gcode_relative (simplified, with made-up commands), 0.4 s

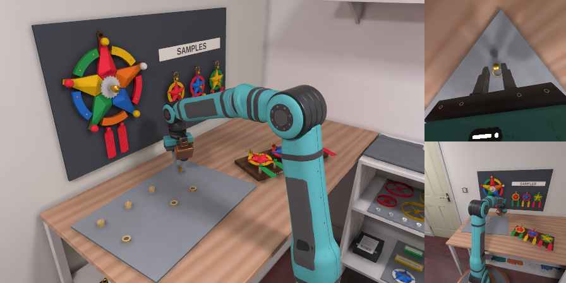R 671 -296 43, 0 0 -100, -72 -70 0, 26. Camera 85 719 708, 36 -82 -44, -92 -39 -1

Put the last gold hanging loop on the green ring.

G91 G1 X1.0 Y-0.9 Z-16.3
